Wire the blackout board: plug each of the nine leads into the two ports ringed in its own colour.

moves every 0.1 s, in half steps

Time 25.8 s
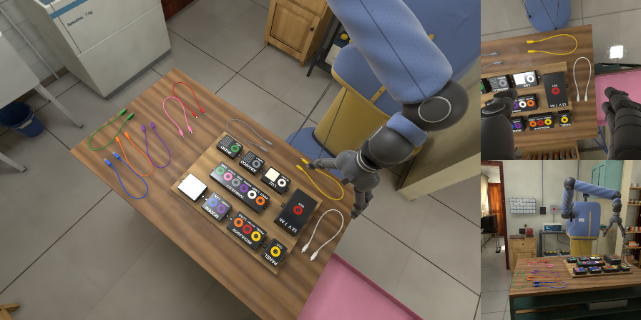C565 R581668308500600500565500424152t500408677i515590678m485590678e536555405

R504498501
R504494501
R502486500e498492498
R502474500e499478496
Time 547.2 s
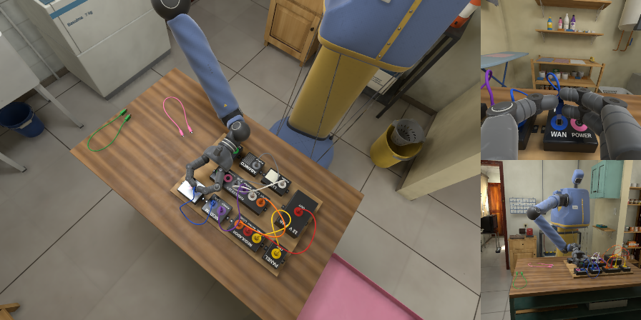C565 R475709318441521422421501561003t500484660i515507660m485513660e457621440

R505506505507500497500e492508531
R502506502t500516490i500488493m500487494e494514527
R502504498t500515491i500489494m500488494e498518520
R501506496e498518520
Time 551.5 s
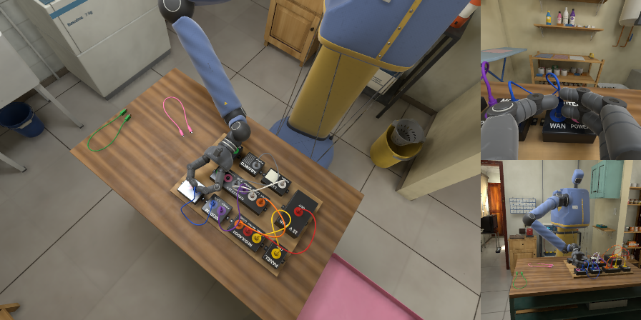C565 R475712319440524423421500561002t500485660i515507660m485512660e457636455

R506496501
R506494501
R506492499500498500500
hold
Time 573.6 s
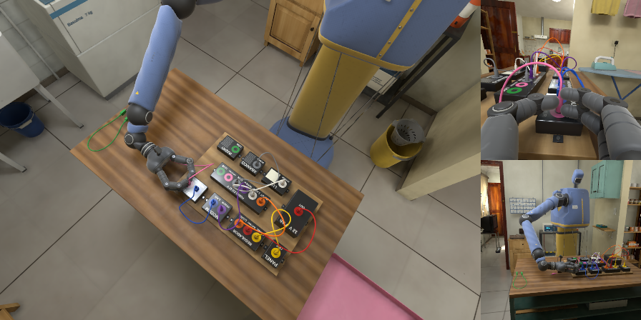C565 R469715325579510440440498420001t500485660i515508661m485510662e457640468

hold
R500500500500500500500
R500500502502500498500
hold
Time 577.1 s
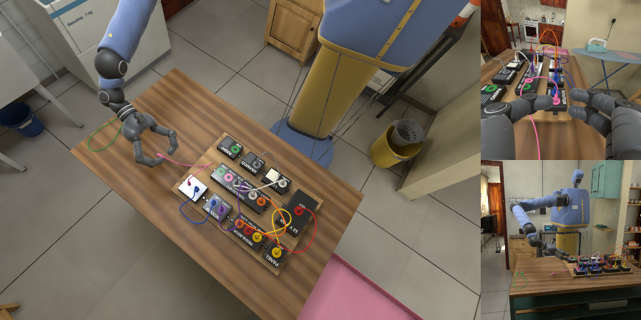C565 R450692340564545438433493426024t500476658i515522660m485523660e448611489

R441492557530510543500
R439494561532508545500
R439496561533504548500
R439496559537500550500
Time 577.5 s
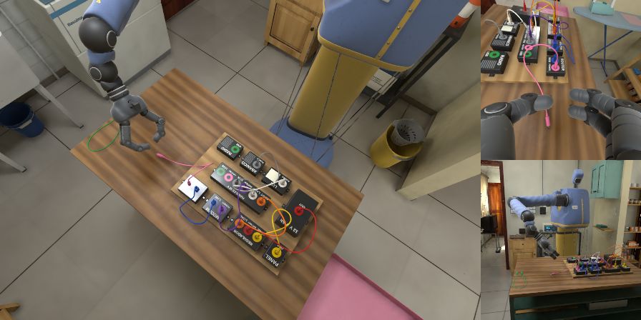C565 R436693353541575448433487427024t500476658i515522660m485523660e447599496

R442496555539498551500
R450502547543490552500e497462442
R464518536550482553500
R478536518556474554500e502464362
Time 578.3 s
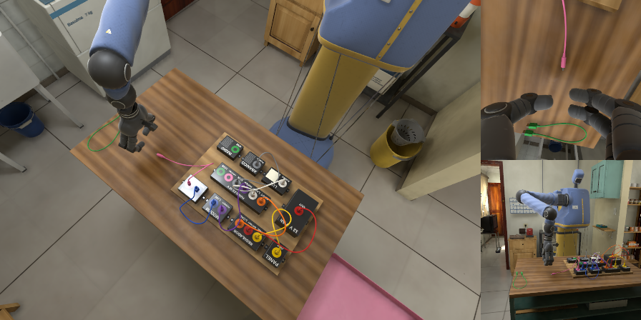C565 R423707365493600504457501410024t500476658i515522660m485523660e448586463

R504506503505498505500
R506502501
hold
hold
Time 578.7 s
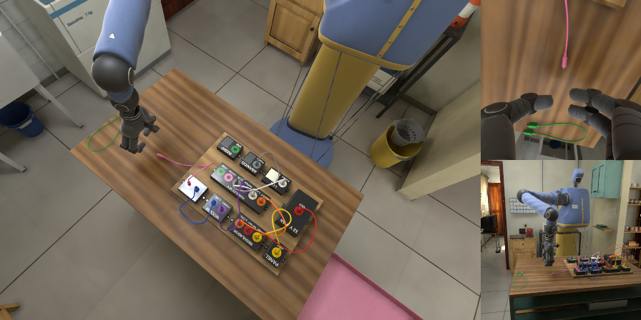C565 R423708365491599506458502409024t500476658i515522660m485523660e449585460

hold
hold
R518518493
R536540485498502500500
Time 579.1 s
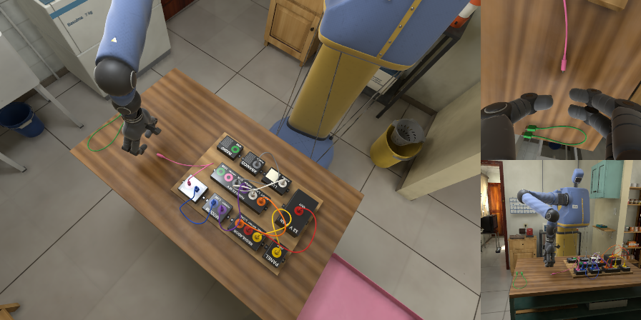C565 R426712363491599506458502409024t500476658i515522660m485523660e449586459

R557552473498504502500
R568552465498506502500
R566550467e511528455
R547548479498504502500e509522465
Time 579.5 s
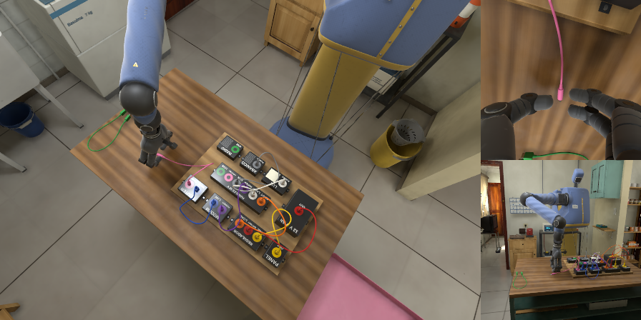C565 R438723357490599506455501411024t500476658i515522660m485523660e450591452

R526538491e506520479
R508526500e504522491
R502516500
R504514503
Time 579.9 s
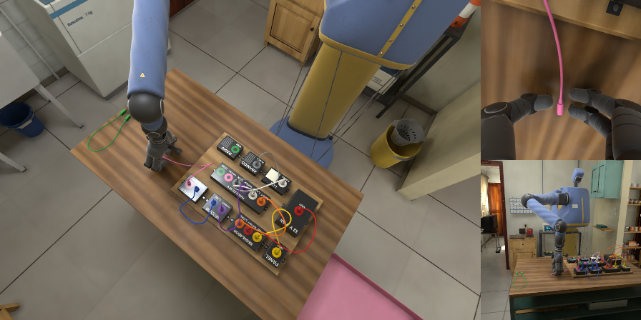C565 R440730356490599505454500411024t500476658i515522660m485523660e451595449

R502506500
R502502500
R502500500
hold
hold
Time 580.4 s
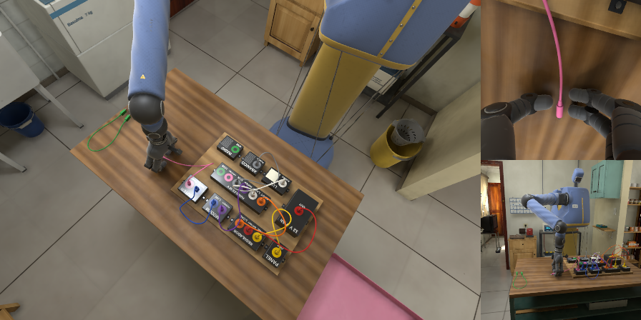C565 R440731356490599505454500411024t500476658i515522659m485523660e451595449

Rt500504500i500496501m500495500
R504498501
Rt500504500i500496501m500495500
Rt500503500i500495500m500495500
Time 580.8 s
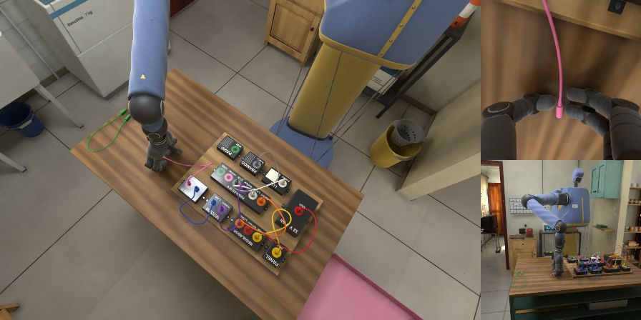C565 R440731356490599505454500411016t500480659i515518660m485518660e451595449

Rt500503500i500495500m500495500
Rt500503500m500495500
Rt500504500i500496501m500495500
Rt500504500i500496501m500495500
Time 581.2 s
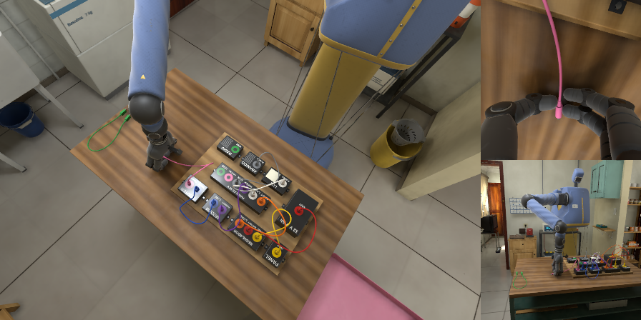C565 R440731356490599505454500411006t500484659i515513659m485513660e451596449

Rt500504500i500496501m500495500
R502500502t500499500i500496501m500500499
Ri500495500
Ri500495500
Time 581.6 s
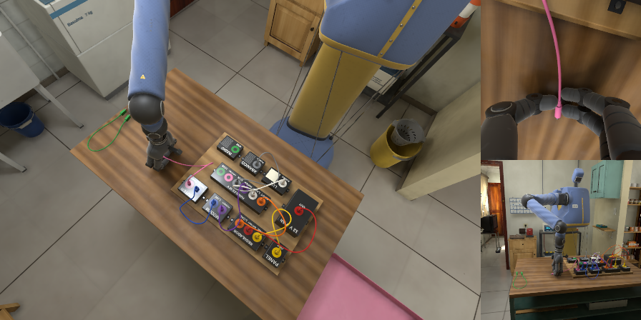C565 R440731356490599505454500411004t500483659i515508660m485512660e451596449

Ri500495501
R504502503i500496501
Rt500504498i500499499m500498499
R504502503t500512494i500494496m500492496
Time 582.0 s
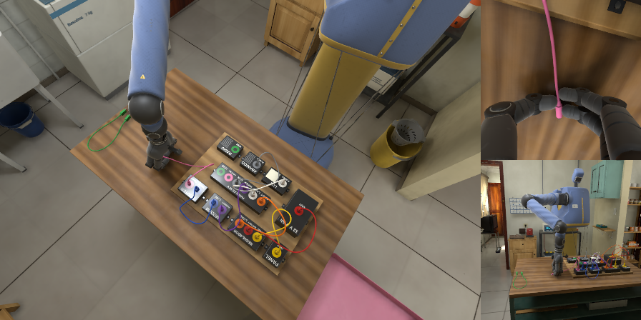C565 R440731356490599505454500411003t500484659i515506659m485512660e451596449

Rt500518490i500489493m500487493
Rt500518489i500487492m500485492
Rt500517489i500487493
R504500503i500487493m500485492
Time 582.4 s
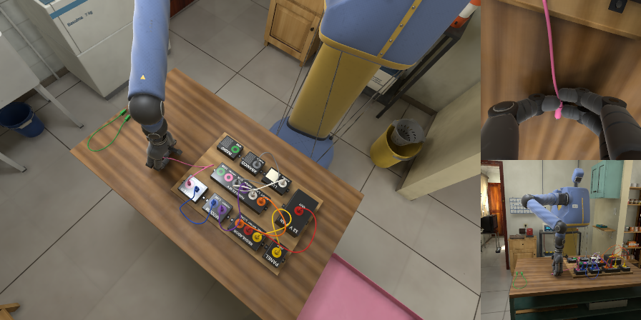C565 R440731356490599505454500411000t500488657i515505658m485511659e451596449

hold
hold
R504502503
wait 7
R502496500
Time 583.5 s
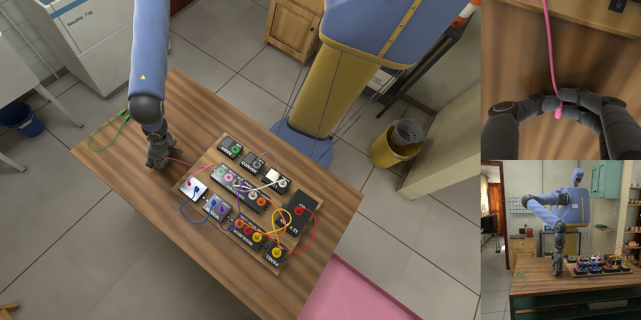C565 R440731356490599505454500411000t500488657i515504658m485511659e451596449

hold
Ri500487493
hold
Rm500485492
R504498503t500512492i500492495m500489494
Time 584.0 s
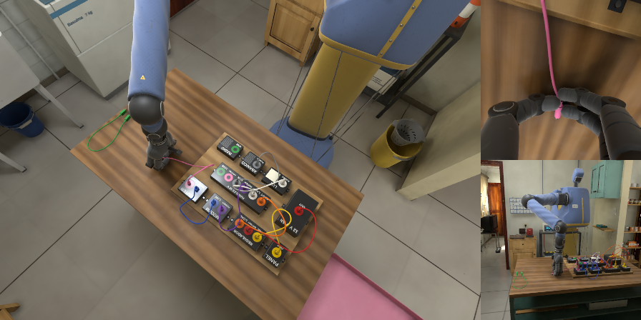C565 R439731356490599505454500411000t500488657i515504658m485511659e451596449

R505502503t500501498i500505499m500500498
Rt500490501i500517501m500511500
Rt500487502i500520502m500513501
Rt500486502i500519503m500513501
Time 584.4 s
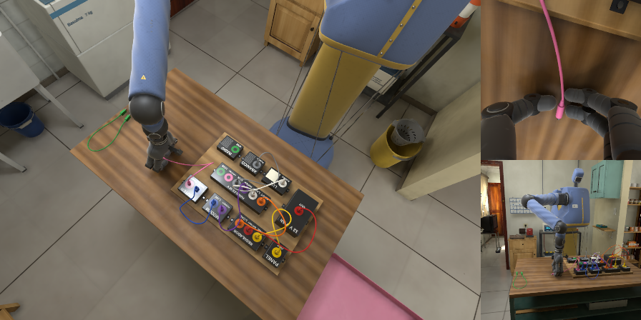C565 R440731356490599505454500411017t500479657i515518658m485521660e451596449

Rt500489502i500516503m500507501
Rt500492502i500512503m500502500
Rt500494502i500510503
Rt500496502m500499500
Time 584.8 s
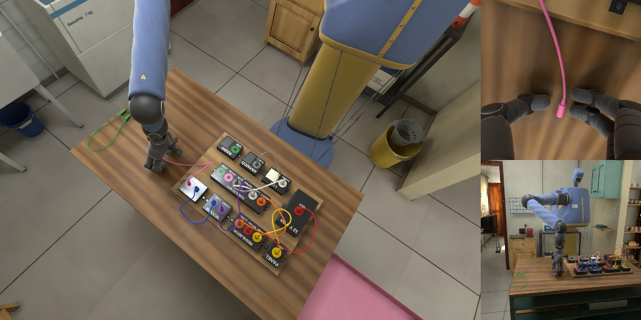C565 R440731356490599505454500411032t500471658i515527658m485525660e451596449

Rt500498502i500509503
Rt500507499i500500501m500497499
R502502502t500514495i500492498m500492496
Rt500521490i500485495m500486493
R502498502t500519490i500483494m500485493
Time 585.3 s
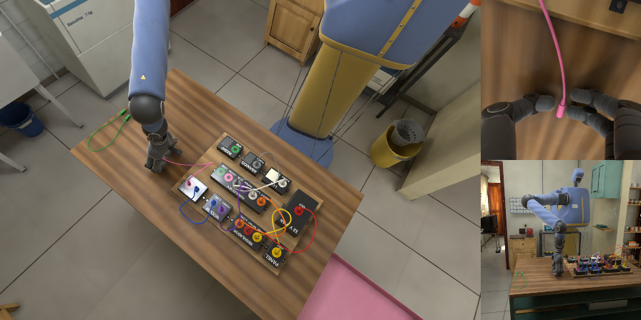C565 R440731356490599505454500411013t500484654i515522656m485517656e451596449

R502490502t500491505i500503504m500507504
R502482502t500485507m500509505
R495474505t500482507i500511507m500511505
R486464509t500493502i500504502m500505501
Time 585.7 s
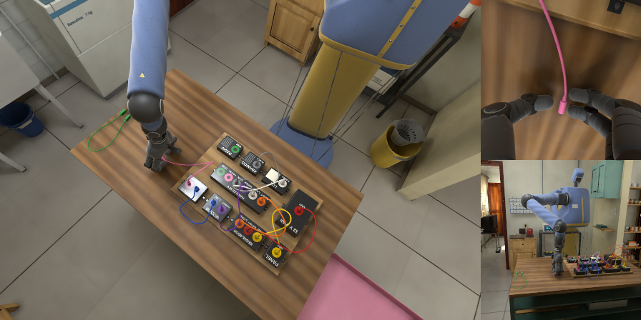C565 R439729356490599505454500411027t500474659i515523660m485524660e451595450

R477458514t500499500i500501500m500501500
R472456517t500503499m500499499
R476462516
R483472511
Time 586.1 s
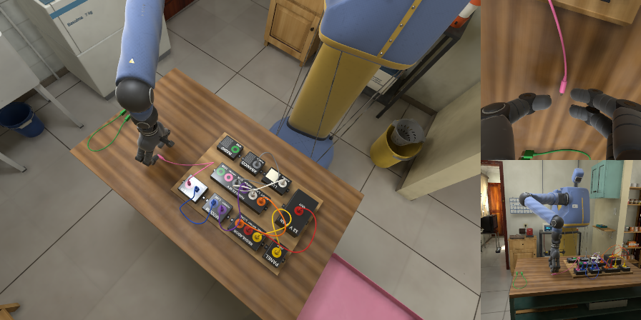C565 R433721359490599505454500411028t500474658i515524660m485525660e450592455

R491482506
hold
hold
R509506498500504500500i500498500m500499500
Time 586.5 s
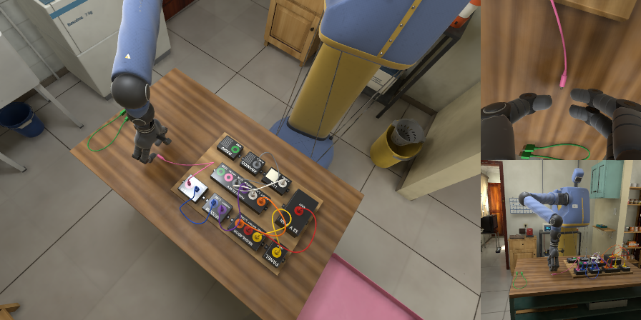C565 R432719360490599505454500411028t500474658i515524660m485525660e450591456

R514514493500508500500t500501499i500498499m500498499e505508475
R522518484502512500500t500508497i500493497m500493498
R527518479502516500500t500503499i500497499m500498499
R526520483500514500500t500508497i500493498m500493498
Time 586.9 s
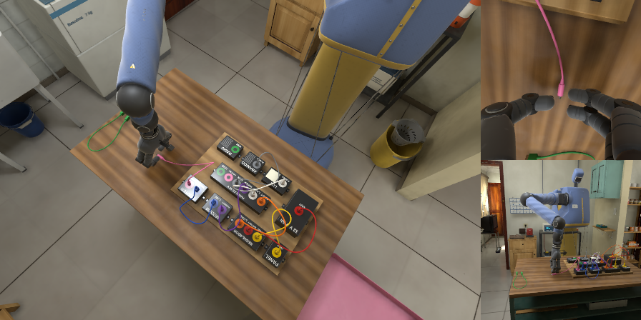C565 R435723357491599507447501415018t500479657i515520658m485521659e451593450

R518518489500510502500t500497502i500503501m500502501
R511518496
R506518499i500505502m500504502
R502514502i500502501
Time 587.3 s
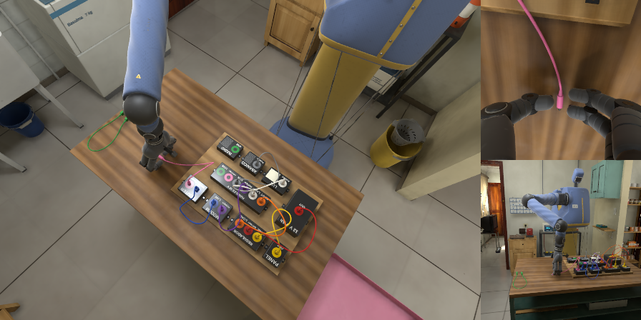C565 R438728355490599507443500418022t500477658i515522659m485522659e452595447

R502510500
R504508501
R504506501
hold
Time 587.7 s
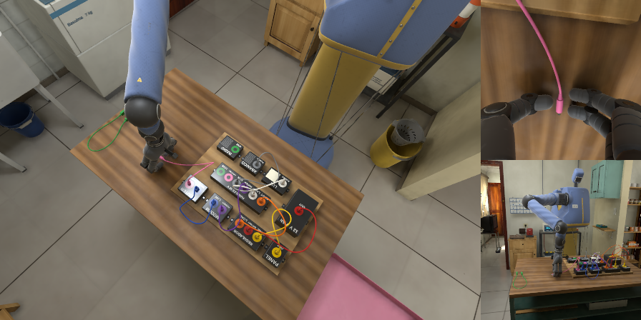C565 R437731355490599507443500418023t500476658i515522659m485522660e452597447

R504500503
Ri500501501
hold
Rt500505500i500497501m500496500
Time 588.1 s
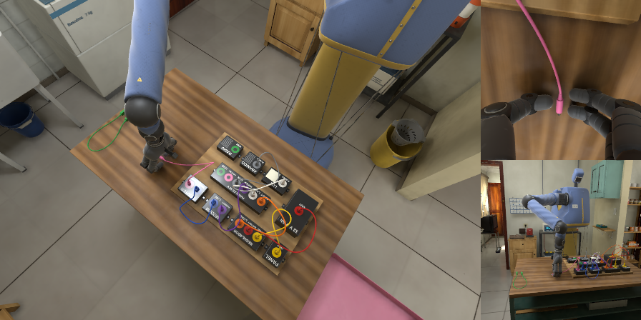C565 R438731355490599507443500418024t500476658i515522659m485522660e452597447

Ri500496501m500495500
Rm500495500
Rt500503500i500496501m500495500
Rt500503500i500496501m500495500
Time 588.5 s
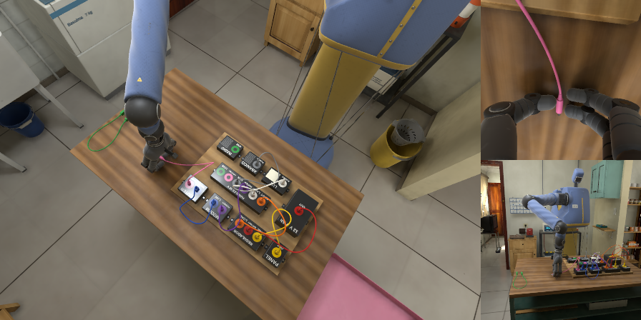C565 R438731355490599507443500418013t500482659i515517659m485517660e452597447

Rt500503500i500496501m500495500
Rt500503500i500496501m500495500
Rt500504500i500496501m500495500
Rt500499500i500496501m500500499
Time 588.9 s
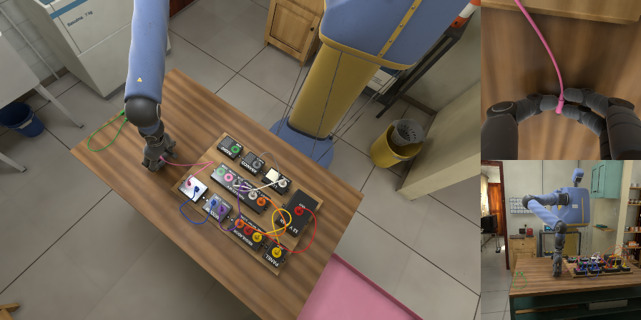C565 R438731355490599507443500418005t500485659i515513659m485512661e452597447

Ri500496501m500501500
R502502502i500499501
Rt500505498i500499500m500496499
R504500503
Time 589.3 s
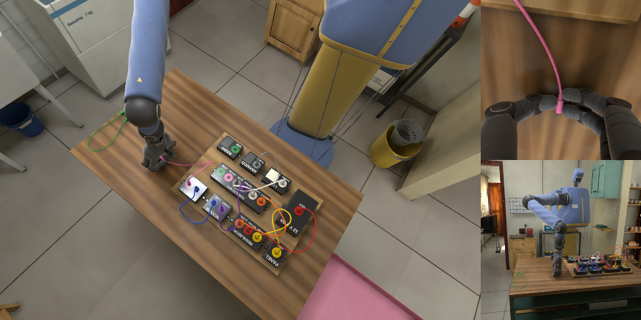C565 R437731355491599507443500418005t500484658i515510659m485512660e452597447

Ri500499499m500495498
Ri500499500m500497499
R504502503
hold
hold
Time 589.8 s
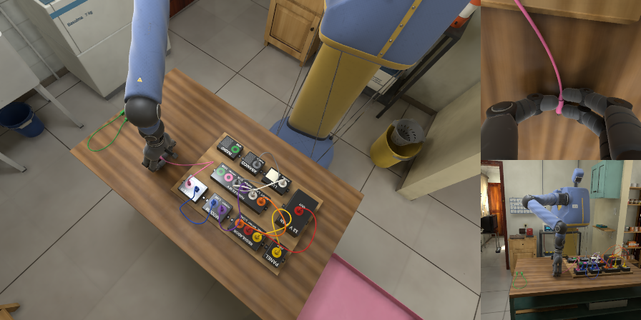C565 R438731355490599507443500418004t500485658i515511659m485512660e452597447

R504488503
R504472503500500500500
R502442500496500497500m500497499
R504416501489502494500t500504498m500496498
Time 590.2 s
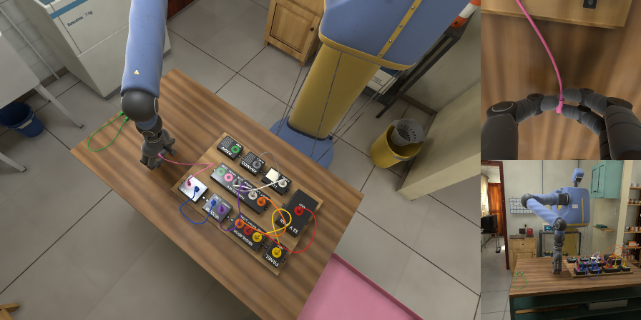C565 R438723355492600505443499418004t500485658i515511660m485512660e451595450

R508396502476506487500i500497499e478468585
R512396502464510478500t500505498m500495498e477478622
R527408497452512464500e479494643
R549426492446512452500e488516647
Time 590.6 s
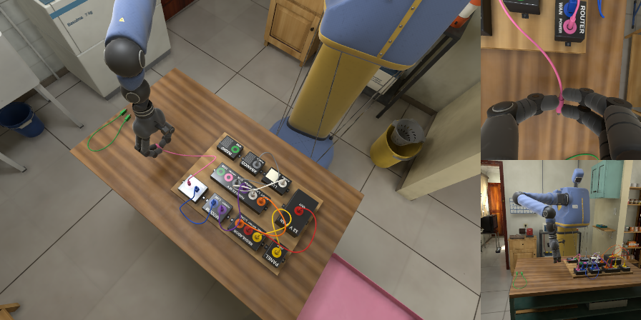C565 R442703354510597477436488424003t500486659i515511660m485512661e447589474

R568450485447508448500t500506497i500496498m500494497e498526630
R583474482452504447500
R596490479456498446500t500507496i500495497m500493496
R598494479460494447500
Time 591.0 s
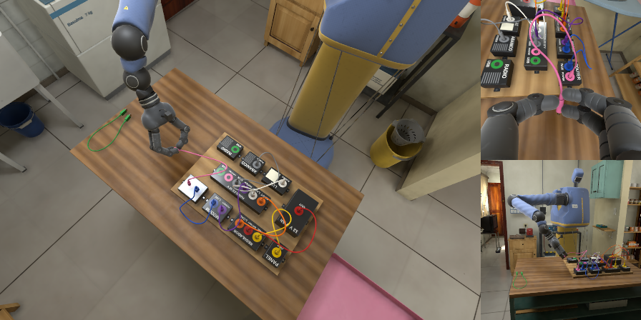C565 R461698349541575449430490429003t500486659i515511660m485512661e447595495

R600498482463492450500t500508495i500494497m500492496
R602500482463488452500
R598500481463486454500e504554489
R593504482463486454500t500510494i500494496m500491495
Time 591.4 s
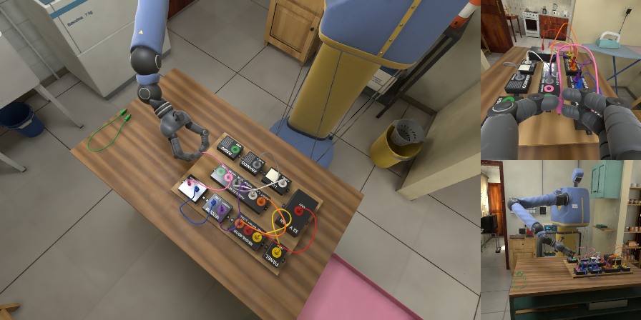C565 R482697344566543439434495425003t500486659i515510659m485512661e448604499

R583514482470488459500
R575532481477490465500
R564544474484492476500t500511493i500493496m500489494
R557552471493496486500
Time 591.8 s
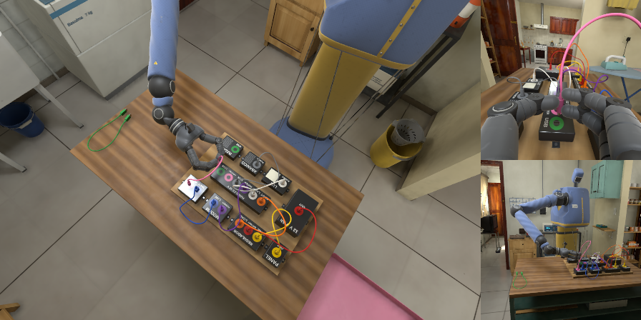C565 R496703339577519439439498421002t500486659i515510659m485512661e450619491

R551540470e511544457
R547522471t500512493i500492496m500488494e508528463
R533506476
R523502486t500513491i500491495
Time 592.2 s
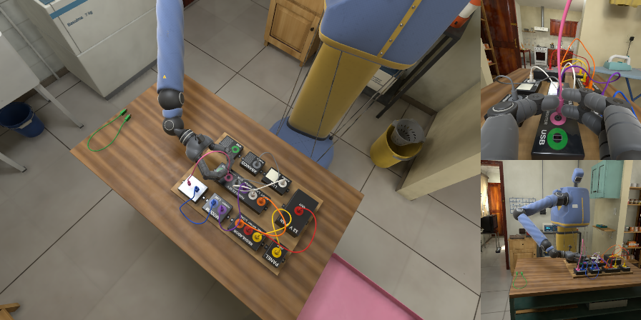C565 R504708334578517439439498421002t500486659i515510659m485511661e451625484

R513498495t500514491i500490495m500487493
hold
hold
Rt500515490i500489494m500486492
